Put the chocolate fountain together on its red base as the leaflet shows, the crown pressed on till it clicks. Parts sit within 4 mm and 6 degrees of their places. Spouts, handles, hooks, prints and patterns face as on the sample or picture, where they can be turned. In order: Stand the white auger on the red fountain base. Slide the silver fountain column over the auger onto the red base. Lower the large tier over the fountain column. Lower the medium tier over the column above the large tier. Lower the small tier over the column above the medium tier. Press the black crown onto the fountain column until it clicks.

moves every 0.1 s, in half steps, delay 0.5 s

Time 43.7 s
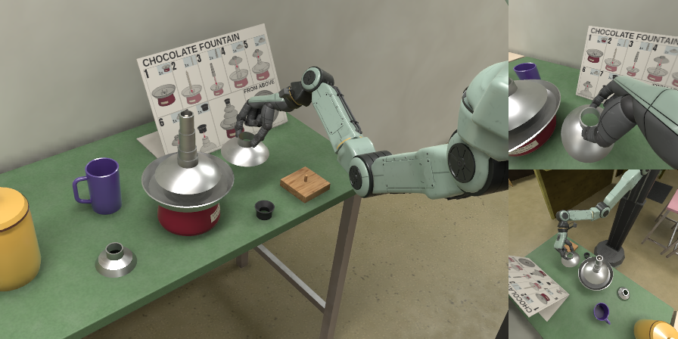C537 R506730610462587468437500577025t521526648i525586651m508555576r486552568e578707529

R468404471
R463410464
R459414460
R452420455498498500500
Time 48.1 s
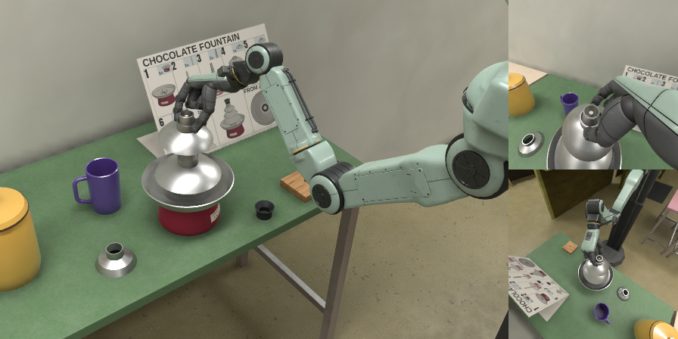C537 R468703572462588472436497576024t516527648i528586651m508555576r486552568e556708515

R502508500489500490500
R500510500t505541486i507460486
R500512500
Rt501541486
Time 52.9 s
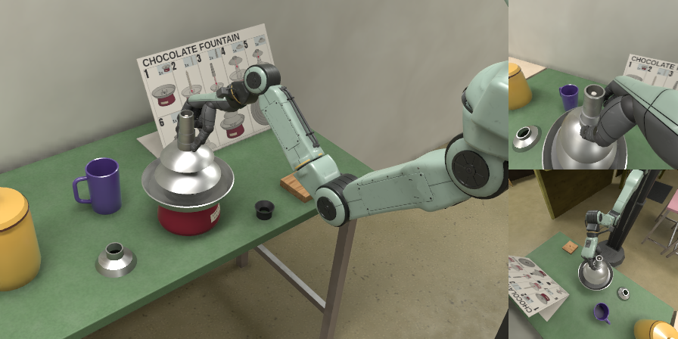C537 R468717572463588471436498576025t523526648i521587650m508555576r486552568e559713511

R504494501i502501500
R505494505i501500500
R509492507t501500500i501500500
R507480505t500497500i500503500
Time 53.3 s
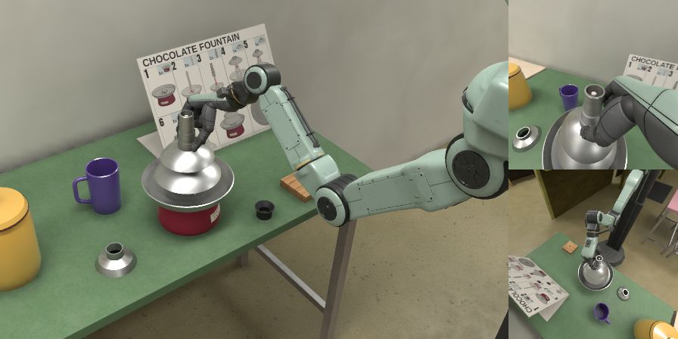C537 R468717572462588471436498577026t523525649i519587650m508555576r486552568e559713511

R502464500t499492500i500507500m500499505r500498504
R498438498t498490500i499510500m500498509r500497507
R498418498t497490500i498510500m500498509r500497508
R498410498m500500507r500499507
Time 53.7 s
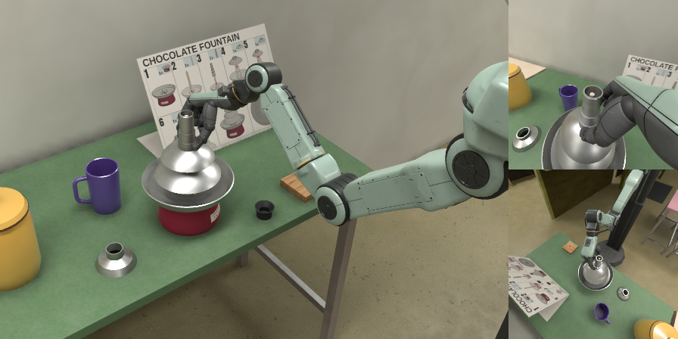C537 R470715573462588471436498577029t523523649i522590650m508555576r486552568e559713512

R495416495t498497500i499501499m500500505
R479440479r500500503
R459468460
R444498441r500500501
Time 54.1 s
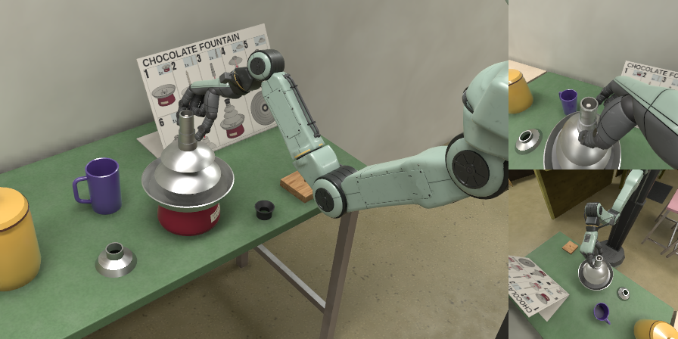C537 R469700573462588471436498577045t521512649i520601651m508552585r486548576e556708516

R433522432
R433540432498500500500
R439550434
R444560441498500502500
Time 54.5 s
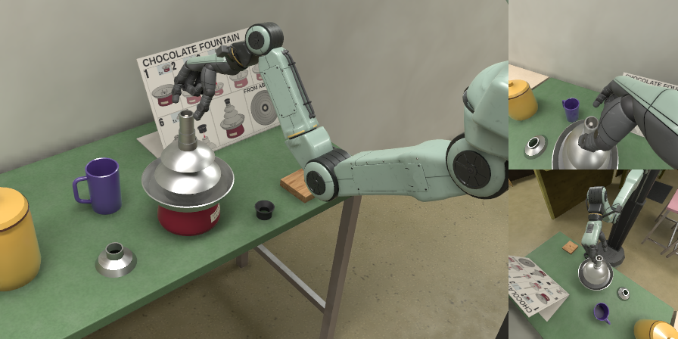C537 R465689568462588471436498577047t519511649i519601650m508552589r486548579e550701517

R447568446
R451576448
R453580451
R458584455
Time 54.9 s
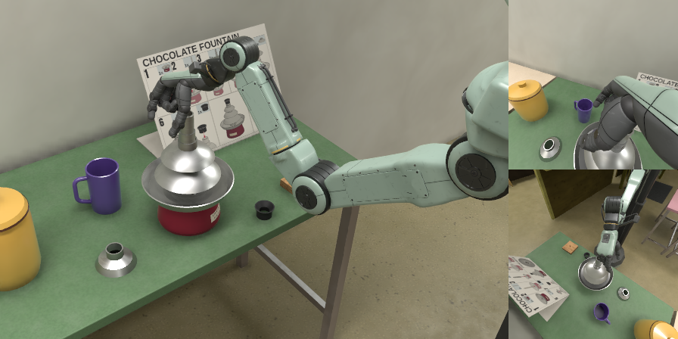C537 R451697553463588470436499576047t519511649i519601650m508552589r486548580e544705507

R463586460498500502500
R467590465
R468592469
R472594470
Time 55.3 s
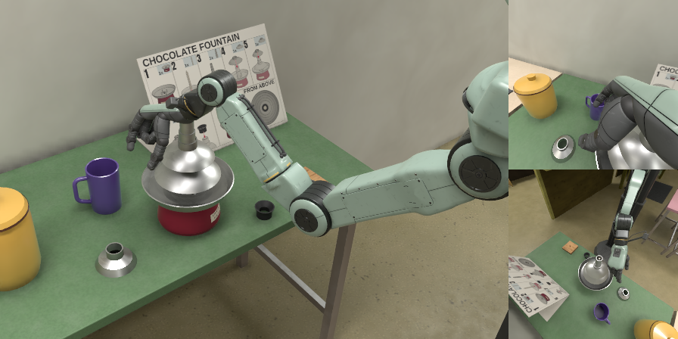C537 R440713541463588469435499576047t519511649i519601650m508552589r486548580e544712497

R475596474
R481594479500500502500
R486588484
R491568491
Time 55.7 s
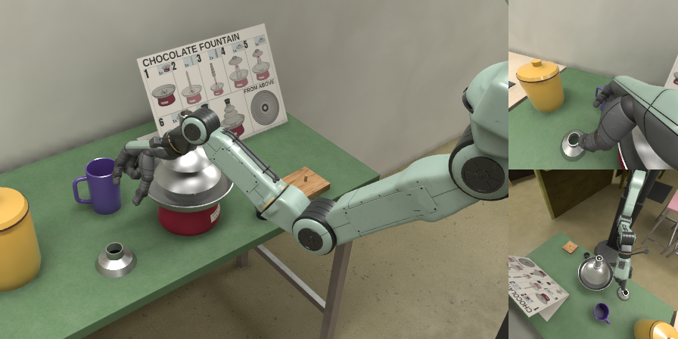C537 R432733533463587468435500576047t519511649i519601650m508552589r486548580e545717490

R496546497
R498524500
R500508500
hold
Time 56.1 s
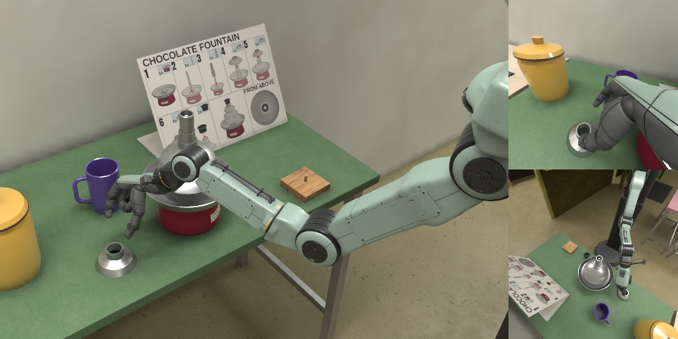C537 R427754527462587468435500576047t519511649i519601650m508552589r486548580e547720486

hold
hold
R495508495t500502500i500497500
R491520493t500506500i500494500
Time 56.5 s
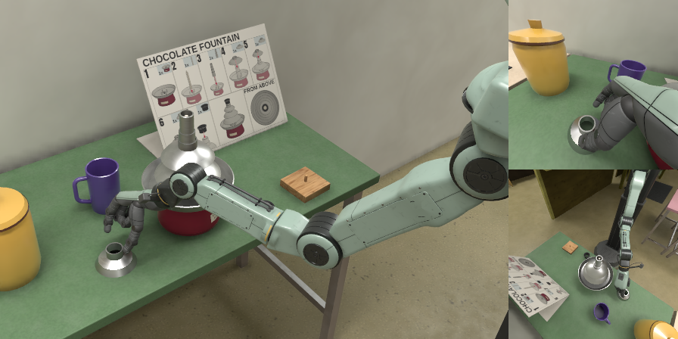C537 R426761527462587468435500576047t519511649i519601650m508552589r486548580e547720485

R491530493t500509500i500491500
R494536497t500510500i500490500
R498530500t500511500i500489500
R502520500t500510500i501489500
Rt500510500i501489501
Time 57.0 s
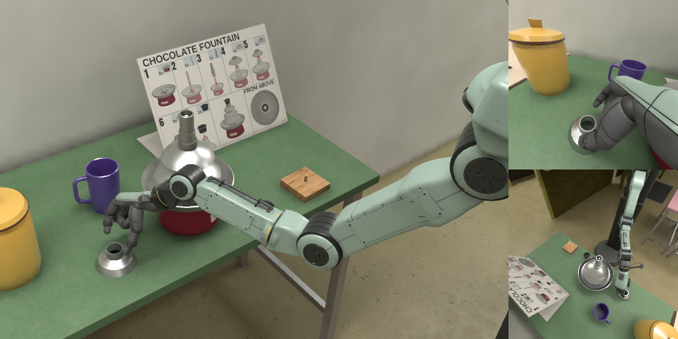C537 R425764526462587468435500576041t519514649i519596650m508552589r486548580e546720485

Rt500499500i499500500
R500502498t501508498i501492498m500500499r500500498
Rt502518495i503482494m500500496r500500496
Rt502524494i504476493
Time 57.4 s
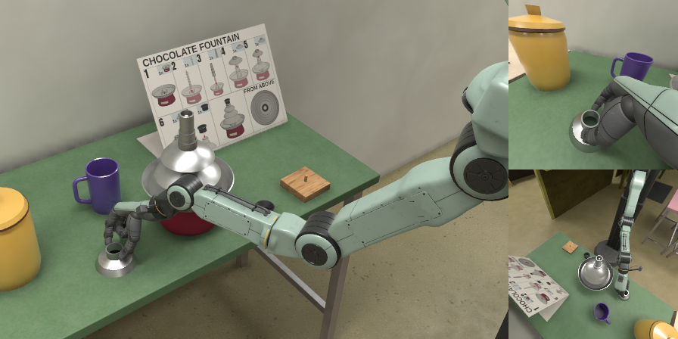C537 R425769526462587468435500576024t519525649i520585650m508552589r486548580e546720484

Rm500500496r500500496
Rt502526493i503475493m500500496r500500497
Rm500500496r500500497
Rm500500496r500501497
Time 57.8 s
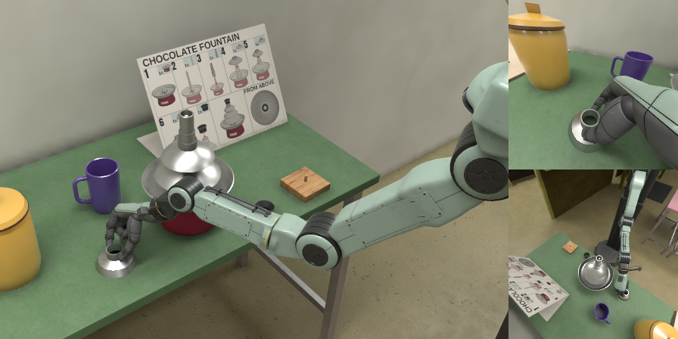C537 R425770526462587468435500576022t520527648i520583650m508552586r486548577e546720484

hold
R500496502i504475493m500500496r500501497
R500484500
R500464500m500501497r500501497
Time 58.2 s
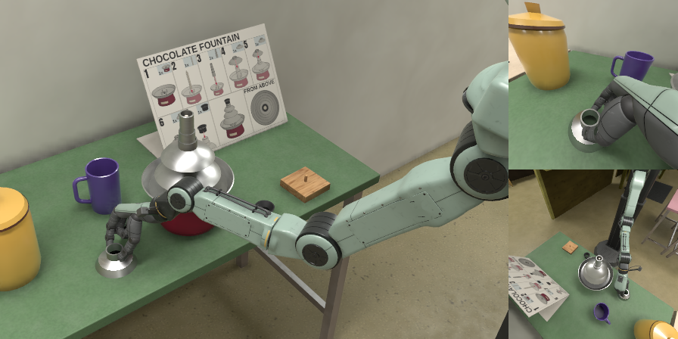C537 R425770525462587468435500576021t519527648i520583650m508552582r486548573e546720484

R503438505498502500500
R509416509
R514404514500502500500t503525494m500501500r500502499
R518400517
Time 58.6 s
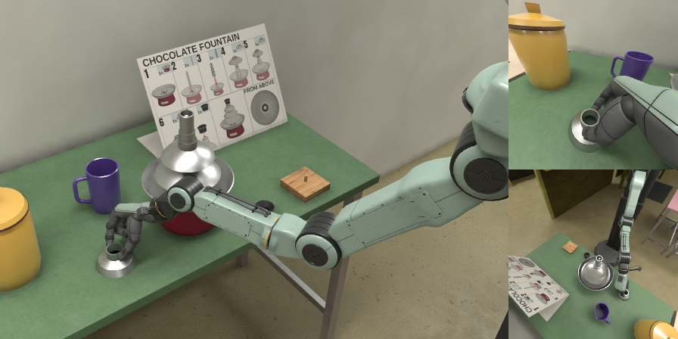C537 R425768526462587468435500576021t519527648i520583650m508553577r486549570e546720484

R521398521500502500500
R523398524500504500500
R527400526
R530402529500502500500
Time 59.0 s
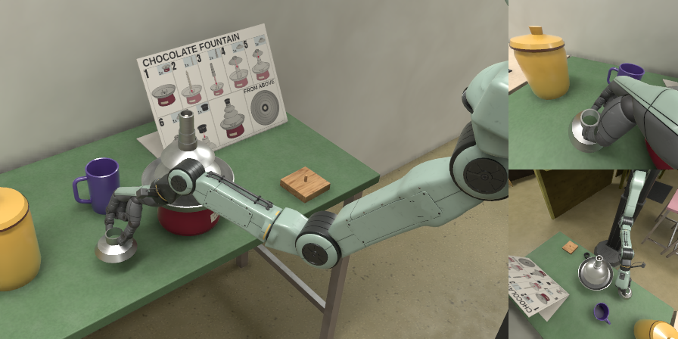C537 R426752527461587468437500577022t519527648i520583650m508554576r486551567e546720485

R532402531
R532404533498502498500
R535406535
R537408538500498500500
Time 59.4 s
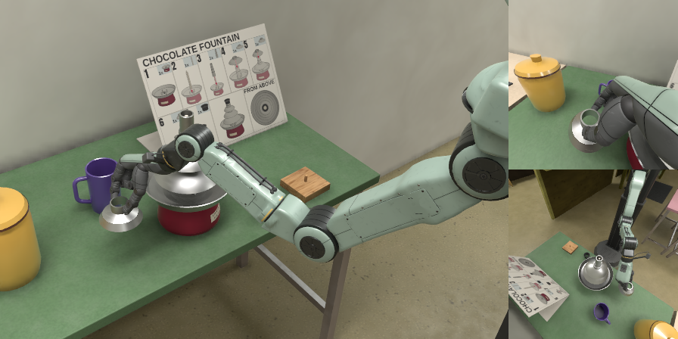C537 R432730532460587470438499579022t519527648i520583650m508554576r486552567e545717489

R540410542
R544412545500496500500
R548418547
R549424552500496500500
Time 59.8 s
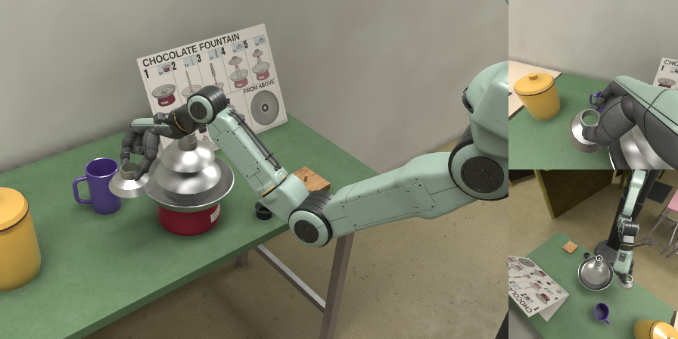C537 R440707541460587470440500580022t519527648i520583650m508554576r486552567e542711496

R554434558
R559444563500496498500
R563466568
R563488570500498500500
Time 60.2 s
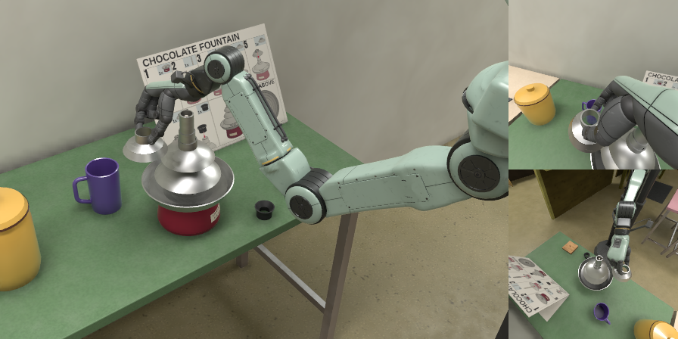C537 R448690549460587470438499579022t519527648i520583650m508554576r486552567e541703506

R548514556
R531530537
R514536516
R504534503500500500500
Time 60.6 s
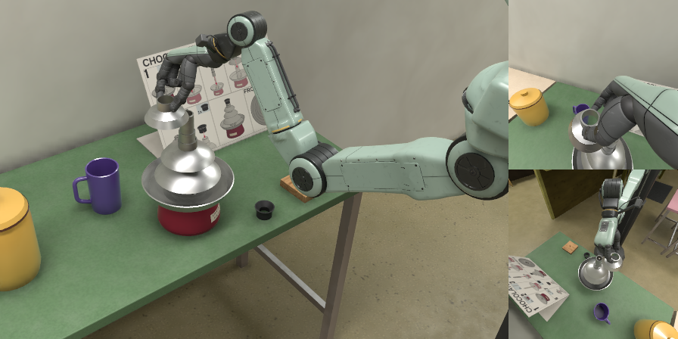C537 R461678563462587469436499577022t519527648i520583650m508554576r486552567e545695518

R498520498
R500506500
hold
hold
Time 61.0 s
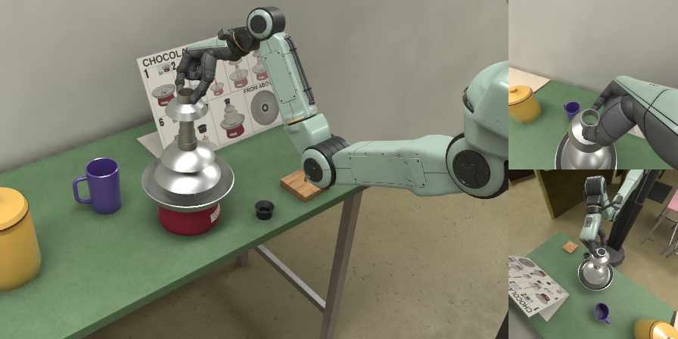C537 R468684573462587469436499577022t519527648i520583650m508554576r486552567e551697522

hold
hold
hold
R500504500
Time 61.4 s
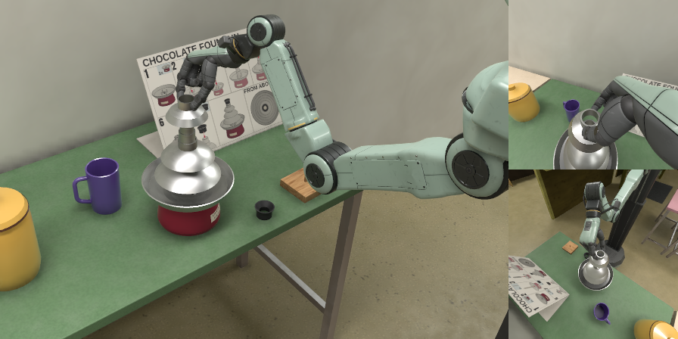C537 R468687573462587469436499577022t519527648i520583650m508554576r486552567e552699521

R500508500
R500508500
R500506500
R500506500
R502508500
R502508500
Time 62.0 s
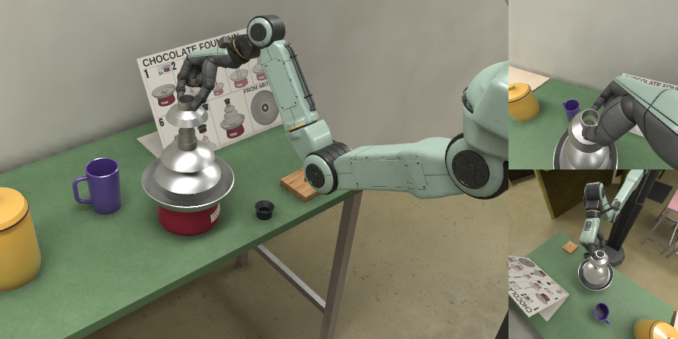C537 R468687572462587469436499577022t519527648i520583650m508554576r486552567e552699521

R500506500
R500508500
R500510500
R500510500
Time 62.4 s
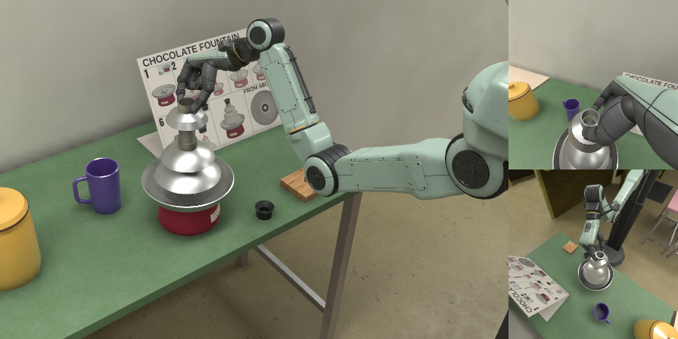C537 R468689572462587468436499577022t519527648i520583650m508554576r486552567e553700520

hold
hold
hold
R502514498
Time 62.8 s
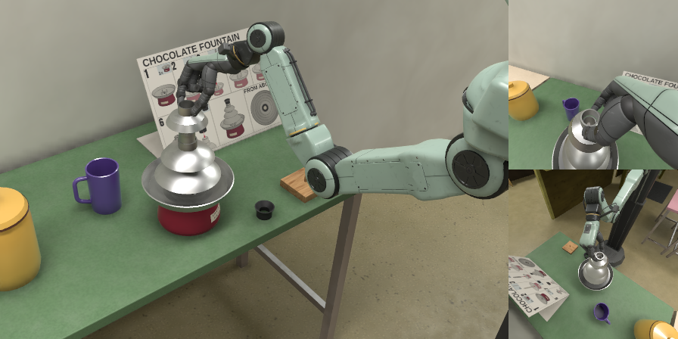C537 R468692573462587469436499577022t519527648i520583650m508554576r486552567e553701520

R502530498
R500542500
R500544500
R500534500
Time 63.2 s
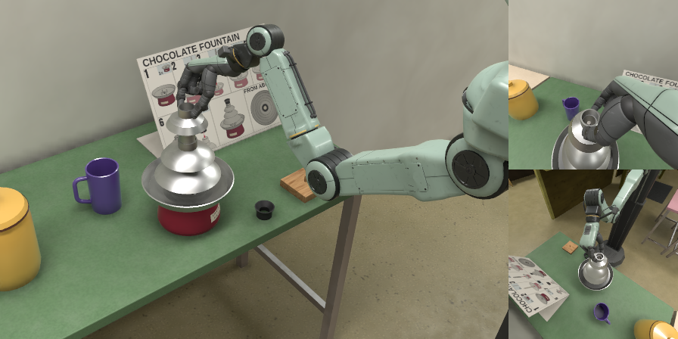C537 R468693573462587469436499577022t519527648i520583650m508554576r486552567e553702519

R500518500
R500508500
hold
hold
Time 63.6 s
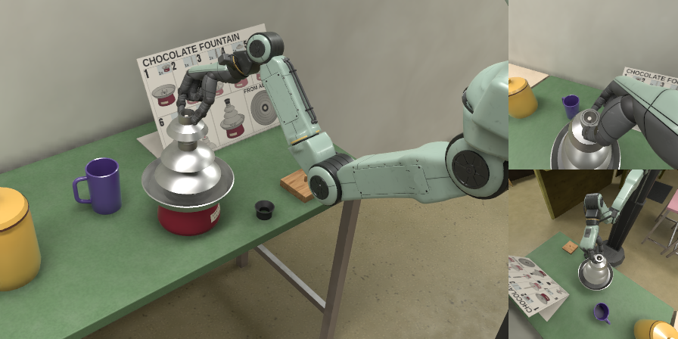C537 R468700572462587468436500576022t519527648i520583650m508554576r486552567e555706517

Rt501513497i502487497
Rt500501500i500499500
R502498500t500499500i500501500
R502496500
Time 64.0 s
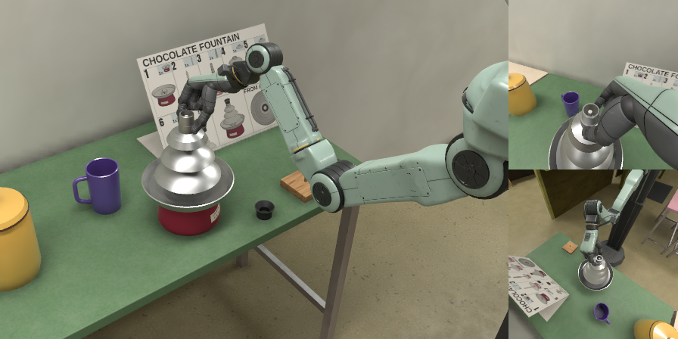C537 R468704573462587468436499577022t520527649i520583650m508554576r486552567e556707516

R506494503t500499500i500500499
R509492507i500501500
R509488507t500496500i500505500m500500501r500500501
R509484507500500498500t500493500i500508500m500499506r500498505
R523492520503500496500t500491500i500510500m500498509r500499506
R542506532505502495500t500490500i500510500m500498509r500499506
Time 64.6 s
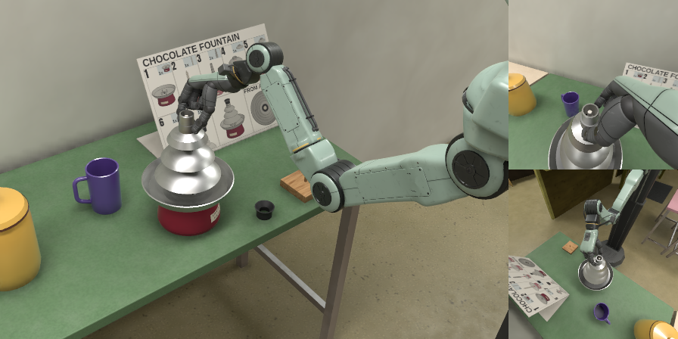C537 R469703573462587469436499577025t519525649i520585650m508554576r486552567e556707516

R560526535505506493500t500489500i500510500m500500507r500499506
R570544530508508489500t500489500i500511500r500498505
R574560519508510487500r500498504
R568566504510512485500m500500501
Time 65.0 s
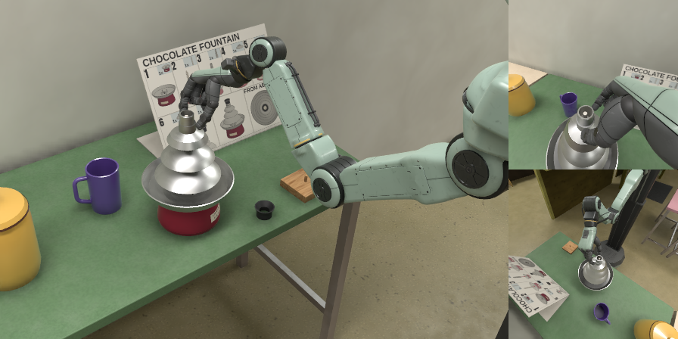C537 R473701577463588470436499577038t519517649i520595650m508552584r486551572e557705518

R562572493511510483500
R559576486511506481500r500500501
R555578482511502481500
R554580480511498481500
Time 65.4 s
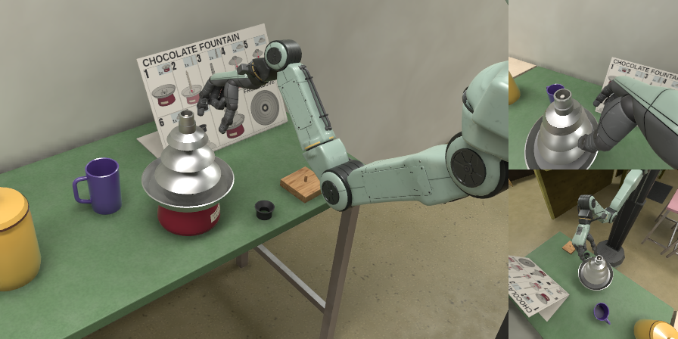C537 R487710583468592476440500580055t519506649i520607650m508553589r486549578e564711517

R550580479511494481500
R548582479511492483500
R546584478511490483500
R543586480510490485500
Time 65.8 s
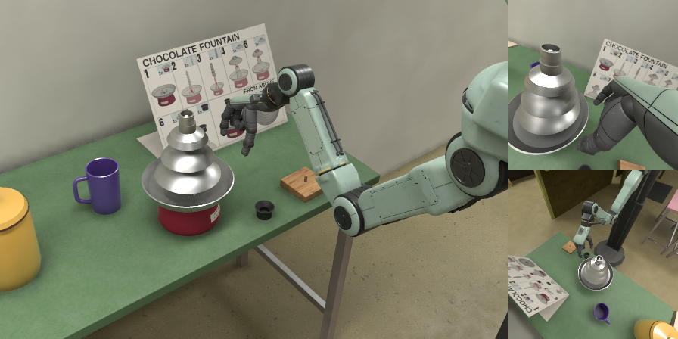C537 R501727581479597486445500583056t519504649i520608650m508553589r486548580e571723507

R540584486510490489500
R534578489507492491500
R521562493505496493500
R510542497
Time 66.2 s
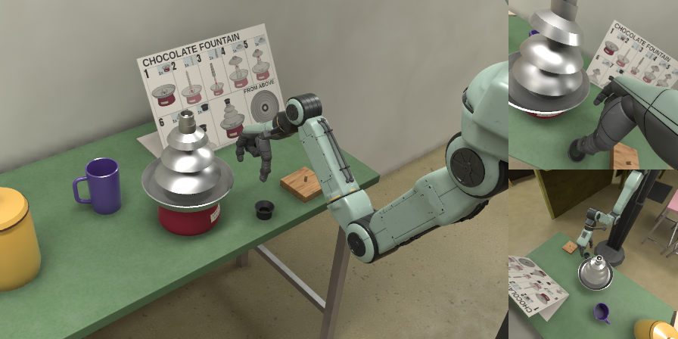C537 R512745577492599494440500580057t519504649i520608650m508553589r486548580e579731496

R504522499500500498500
R500508500
hold
hold
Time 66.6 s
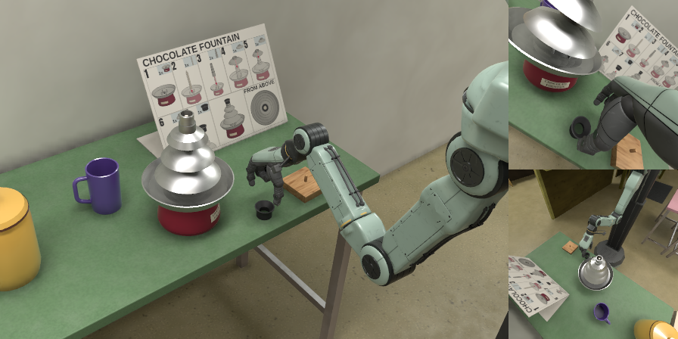C537 R520763574499600500435500576057t519504649i520608650m508553589r486548580e585736486

hold
hold
R500510500t500503500i500496500
R498522500t500507500i500493500
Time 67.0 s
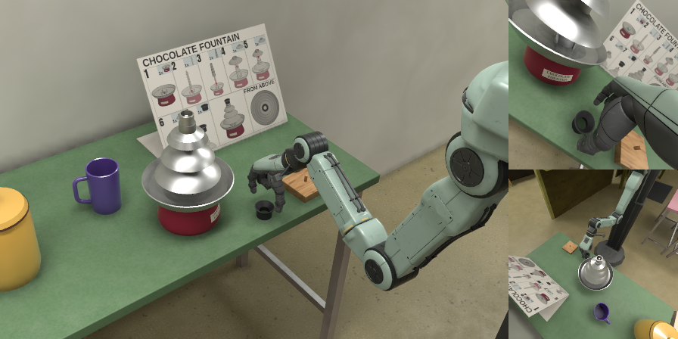C537 R521765574500600500435500576057t519504649i520608650m508553589r486548580e586737485

R498534498t500510500i500490500
R500538498t500511500i500490500
R500530500t500510500i500489500
R500520500t500510500i500489500
R500510500t500509500i500489500
Rt500509500i500495500
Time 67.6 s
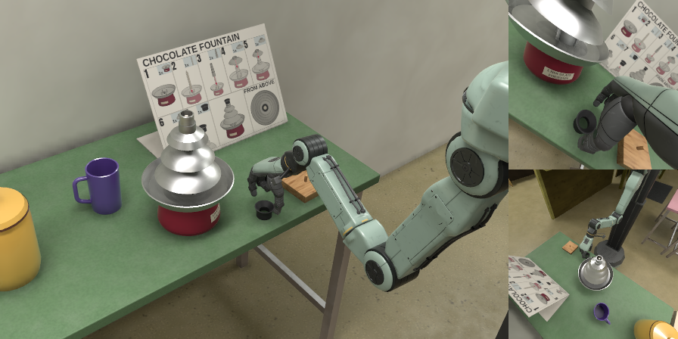C537 R520770574500600500435500576046t519511649i520600650m508553589r486548580e586737484

Rt501505499i501494499r500500499
Rt502520495i503478494m500500497r500500497
Rt504533490i506464488m500500496r500500496
Rt503536488i506464487m500500496r500500496
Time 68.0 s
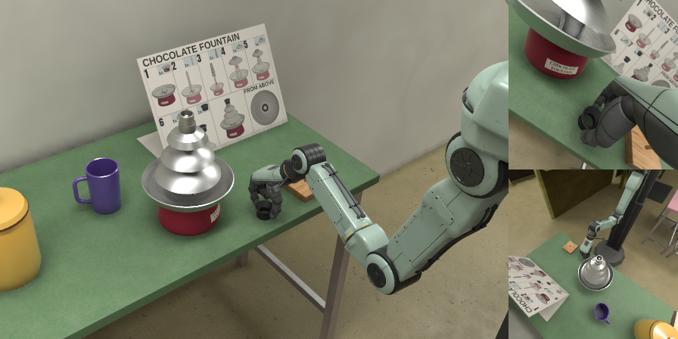C537 R520775574500600500435500576028t519523649i520587650m508553589r486548580e587738483

Rt504539487i507461485m500500496r500500497
Rm500500496r500500497
Rm500500496r500501497
Rm500500496r500501497
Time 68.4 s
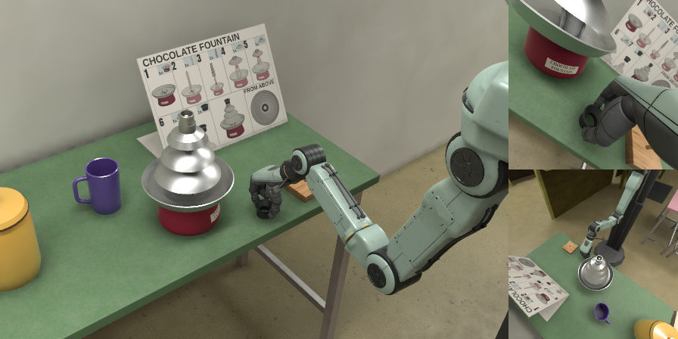C537 R520775574500600500435500576022t520527648i520584649m508553586r486548576e587738483

Rm500500496r500501497
hold
R500496500t503538487m500501497r500501497
R500484500
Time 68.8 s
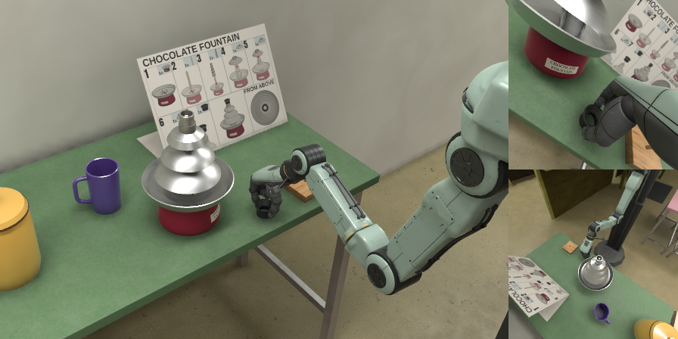C537 R520775574500600500435500576022t520527648i520584649m508553581r486549572e587738483

R498466500
R492440503500502500500r500502499
R483420504500504500500
R473406506500506500500
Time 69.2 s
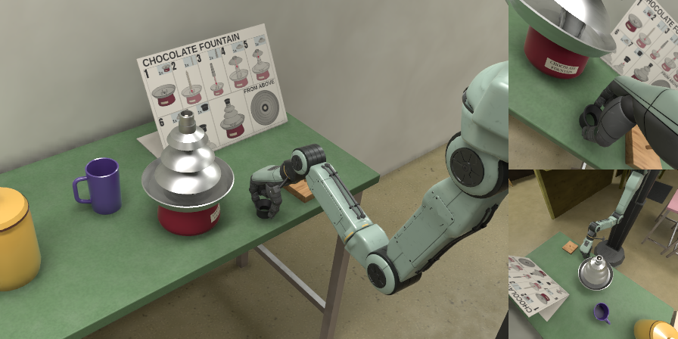C537 R520774574500600500435500576022t520527648i520584649m508553576r486550569e587738483

R469402506500508500500
R467400505500510500500
R467402505498510500500
R467402503498508500500
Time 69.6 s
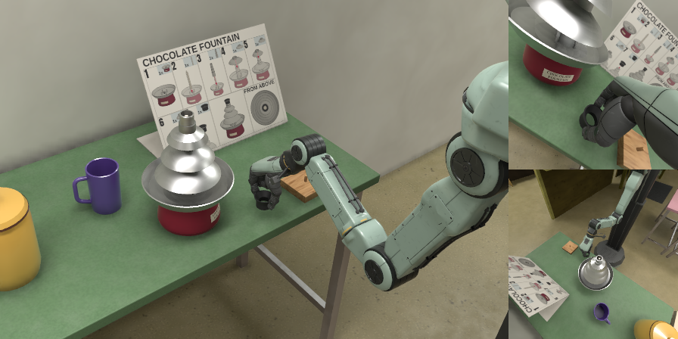C537 R518762575500600500437500577022t519527648i520584649m508554576r486552567e584736487

R467402503500508500500
R464402501
R462402500
R460406498500498500500
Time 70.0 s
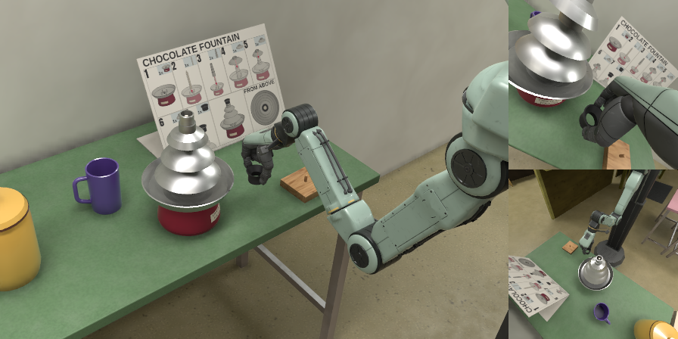C537 R511740576499600500442499582022t519527648i520584649m508554576r486552567e575730496

R456406496500496500500
R448410494500492500500
R442416494500490500500
R433424490500490502500
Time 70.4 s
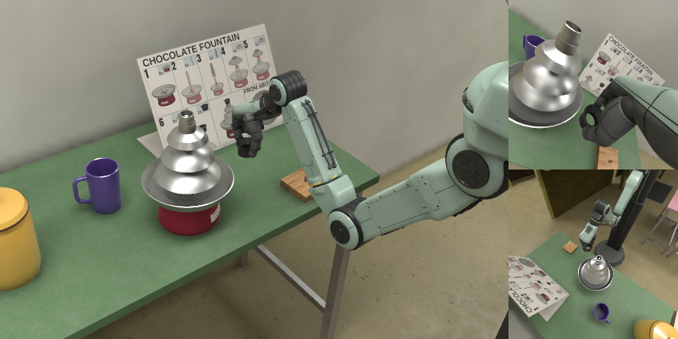C537 R502715576499600500445499584022t519527648i520584649m508554576r486552567e563720505

R423434489500490502500
R415454490500490502500
R415474490
R430494492500498500500
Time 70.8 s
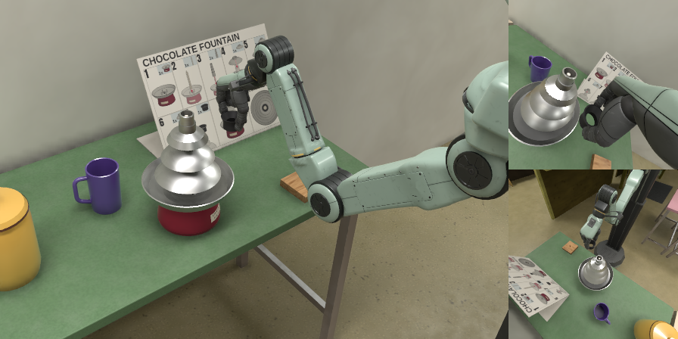C537 R492698575499600500441499581022t519527648i520584649m508554576r486552567e551707512

R452506495
R478510499502498502500
hold
hold
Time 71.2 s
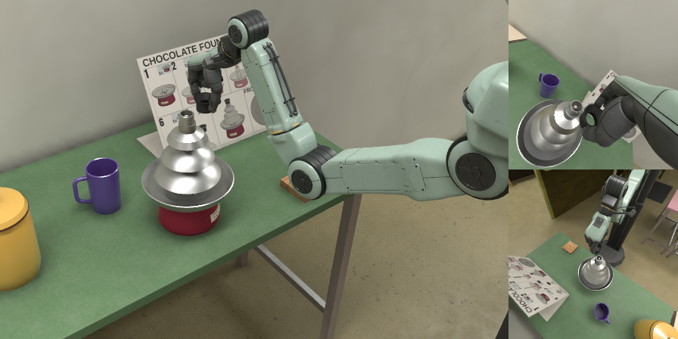C537 R472687572499600499436500577022t519527648i520584649m508554576r486552567e540694514

hold
hold
hold
R500502500
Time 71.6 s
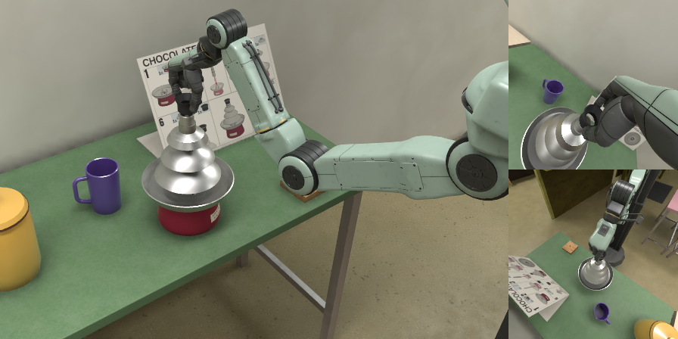C537 R467688571499600500435499576022t519527648i520584649m508554576r486552567e537692512

R500506500
R500510500
R500510502
R500510502
